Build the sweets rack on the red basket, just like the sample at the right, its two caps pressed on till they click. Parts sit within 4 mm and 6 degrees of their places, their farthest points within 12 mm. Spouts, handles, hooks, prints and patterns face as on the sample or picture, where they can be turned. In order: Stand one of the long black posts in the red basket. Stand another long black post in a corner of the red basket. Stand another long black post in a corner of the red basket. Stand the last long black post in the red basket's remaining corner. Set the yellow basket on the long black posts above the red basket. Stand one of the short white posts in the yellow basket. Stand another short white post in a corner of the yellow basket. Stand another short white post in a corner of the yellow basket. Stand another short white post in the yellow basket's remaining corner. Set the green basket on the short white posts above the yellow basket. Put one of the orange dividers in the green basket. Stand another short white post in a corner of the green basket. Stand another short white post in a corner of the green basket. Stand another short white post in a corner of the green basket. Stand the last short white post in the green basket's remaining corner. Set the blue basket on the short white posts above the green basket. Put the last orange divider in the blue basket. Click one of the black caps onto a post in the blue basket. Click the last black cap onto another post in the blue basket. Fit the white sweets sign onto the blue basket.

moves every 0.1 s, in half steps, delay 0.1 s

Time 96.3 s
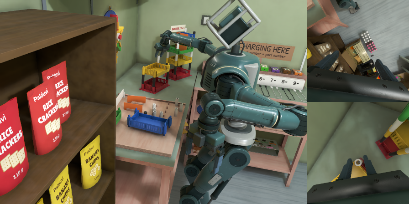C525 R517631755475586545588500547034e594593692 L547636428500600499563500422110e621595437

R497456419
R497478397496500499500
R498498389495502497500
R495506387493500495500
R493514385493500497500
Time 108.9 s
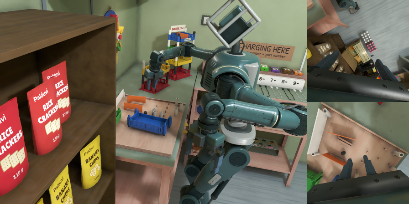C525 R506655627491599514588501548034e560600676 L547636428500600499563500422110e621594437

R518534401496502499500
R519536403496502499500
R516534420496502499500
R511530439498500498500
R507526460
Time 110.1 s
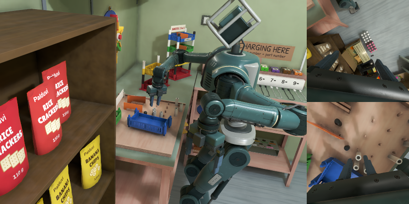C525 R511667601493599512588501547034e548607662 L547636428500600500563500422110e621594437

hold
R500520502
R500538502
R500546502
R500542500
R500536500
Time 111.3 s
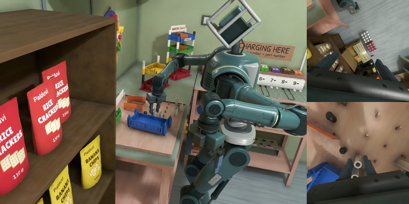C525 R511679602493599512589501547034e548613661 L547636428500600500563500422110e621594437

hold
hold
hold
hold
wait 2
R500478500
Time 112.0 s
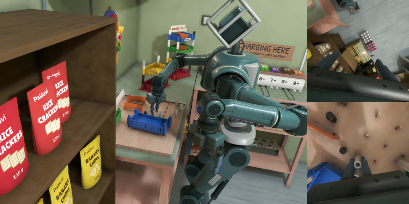C525 R511679602493599512589501547019e548613661 L547636428500600500563500422110e621594437

R501456508500502500500
R507444537500506500500
R513444571500510498500e539462556
R518452596500514498500e558460571
R520460606500516500500
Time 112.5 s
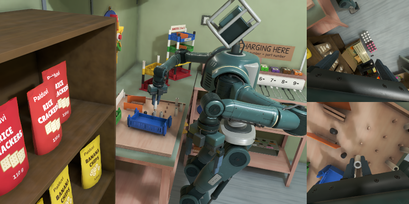C525 R513667614494599512591500541019e556605672 L547636428500600500563500422110e621595437

R522466606500516500500
R522468606500516500500
R521470604502516500500
R520470606502518500500
R520468608500520498500
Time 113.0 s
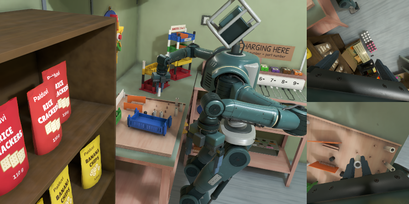C525 R519658643496599513596501526019e576600686 L547636428500600500563500422110e621595437

R520470606500520498500
R519470604500518500500
R520468606502518500500
R520466606502520500500
R520468606500520500500
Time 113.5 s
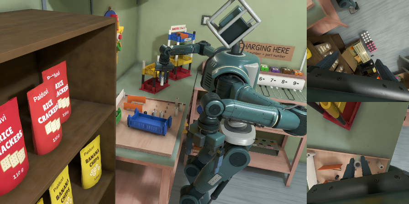C525 R524649671499599513600500509019e594597692 L547636428500600500563500422110e621595437

R520470606500520502500
R520470606502518502500
R519470604502518502500e531488504
R519470604500518500500e522490500
R522470606500518500500e514492499
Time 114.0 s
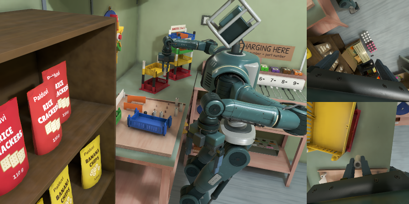C525 R529641699500599513600501492019e604595694 L547636428500600500563500422110e621594437

R522470606502518500500e508496499
R520468606502518500500e498490498
R520468606502516500500
R519468604502514500500
R519470602502514500500
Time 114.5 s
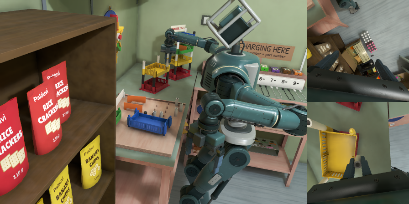C525 R535633727502599513597501477019e603593693 L547636428500600500563500422110e621595437

R517480590502512500500
R512490573
R505504548502502500500
R500514524
R500514510
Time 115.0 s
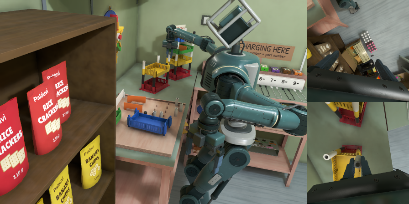C525 R538632743503599513596501471019e596592692 L547636428500600500563500422110e621595437

hold
hold
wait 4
R500502500
R500504498498500500500
R502508498
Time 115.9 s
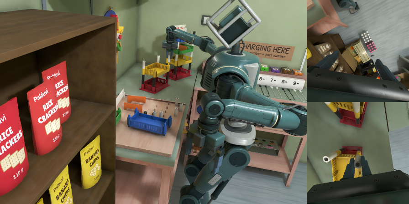C525 R538633743503599513596501471019e596592692 L547636428500600500563500422110e621594437

R502510500
R500512500
R500512500
R500512500
R500510500
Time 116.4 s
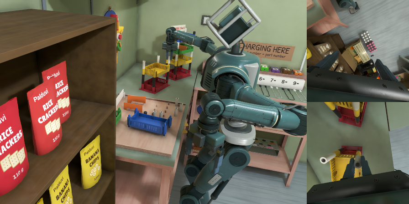C525 R538636743503599512596501471019e597593693 L547636428500600500563500422110e621594437

R500510500
R500514500
R500516500
R500516500
R500514500
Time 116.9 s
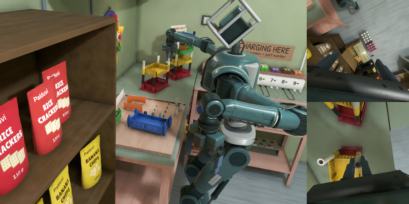C525 R538638743503599512596501471019e597594693 L547636428500600500563500422110e621594437

R502514500
R502518502
R502522502
R500524502
hold
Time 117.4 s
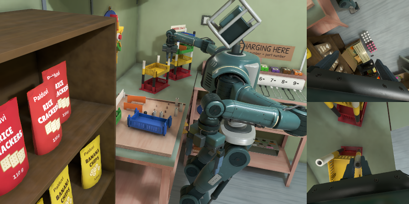C525 R539639743502599513596502471019e598594693 L547637427500600500563500422110e621594437

hold
R500514502
R498506502
R498502502
R498498500500500500515
hold
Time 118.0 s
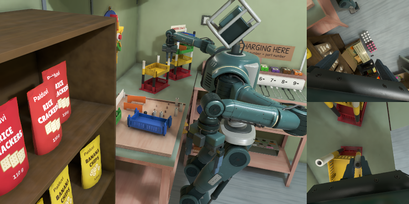C525 R538639743503599512596501471019e597594693 L547636428500600500563500422110e621595437

hold
hold
R500496502
R500480502
R499460494500498500500
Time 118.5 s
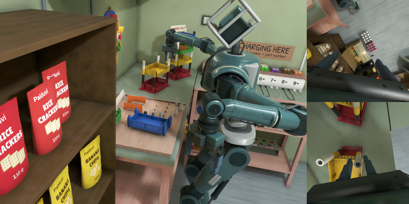C525 R538638744503599513596501471034e597594693 L547636428500600500563500422110e621594437

R496450468500494500500
R495454442500488500500
R493480418500482500500
R490506402498478500500
R488524392500476498500
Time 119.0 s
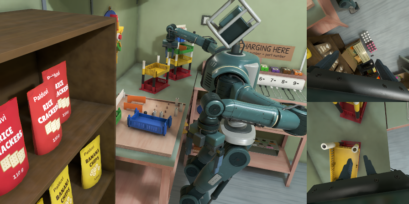C525 R537629730501599513598502481034e604593693 L547636428500600500563500422110e621594437

R488528392500474498500
R488528392500474500500
R486528393498474500500
R488530390498472500500
R488530392498472500500e496500499
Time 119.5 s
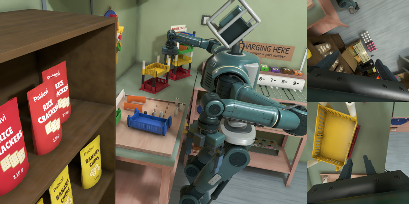C525 R534636702498599514600501504034e608595694 L547636428500600499563500422110e621594437

R488530390498470500500e486498501
R486528391498470498500e475498498 Le500496502
R486528391498470498500
R486526393500468500500
R487526395500470500500
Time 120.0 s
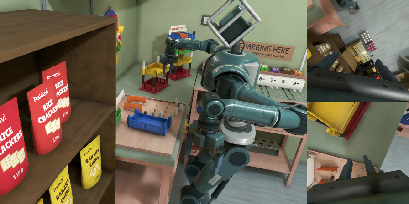C525 R530643673495599513595501531034e601595693 L547636428500600499563500422110e621594437

R488526392500470500500
R488526392500470500500e435502490
R488528394500470500500
R486528393500470500500
R488528390500472500500
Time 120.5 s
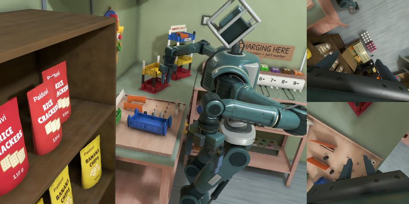C525 R527650645492599512583500556034e584597689 L547636428500600500563500422110e621594437

R488528390498472498500
R487526395498472500500
R488526392500472500500e413510447
R488526392500474500500
R488526394500478500500
